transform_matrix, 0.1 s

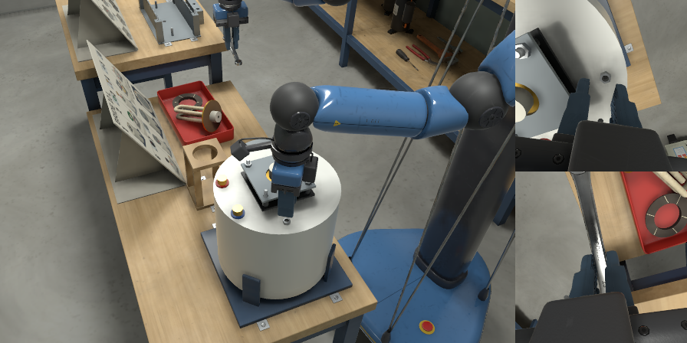R 309 -663 930, -1 0 -100, 95 -30 0, 13. L 576 27 1010, -1 0 -100, 69 72 -1, 26. Base. Camera 955 526 1691, -38 -61 -69, -85 52 1
right matrix: 0.297 0.955 -0.005 0.309 0.955 -0.297 -0.001 -0.663 -0.003 -0.005 -1.000 0.930; gripper: 0.013
left matrix: -0.725 0.689 -0.007 0.576 0.689 0.725 -0.002 0.027 0.003 -0.006 -1.000 1.010; gripper: 0.026
base: 0.000 0.000 0.000

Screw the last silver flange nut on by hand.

right matrix: 0.297 0.955 -0.005 0.309 0.955 -0.297 -0.001 -0.663 -0.002 -0.005 -1.000 0.930; gripper: 0.000
left matrix: -0.761 0.649 -0.002 0.579 0.649 0.761 0.003 0.032 0.003 0.001 -1.000 1.006
